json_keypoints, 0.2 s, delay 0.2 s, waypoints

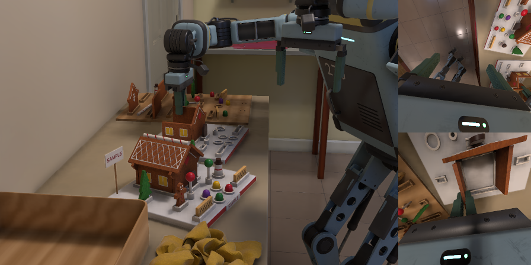R 541 -211 83, 0 0 -100, 62 79 0, 7. L 401 271 265, 0 0 -100, 64 -77 0, 110. Base. Camera 920 1105 501, -30 -89 -34, -95 32 -1
{"right": {"points": [540.5, -210.1, 202.6, 532.7, -221.1, 82.6, 549.2, -200.0, 82.6]}, "left": {"points": [400.7, 271.7, 384.8, 442.5, 221.5, 265.0, 359.4, 321.5, 264.6]}, "base": [0.0, 0.0, 0.000]}

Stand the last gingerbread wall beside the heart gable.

{"right": {"points": [540.3, -210.4, 193.7, 532.2, -221.6, 73.7, 549.4, -199.7, 73.7]}, "left": {"points": [401.6, 271.8, 384.9, 442.2, 221.3, 264.8, 359.5, 321.6, 265.0]}, "base": [-0.2, 0.1, 0.000]}
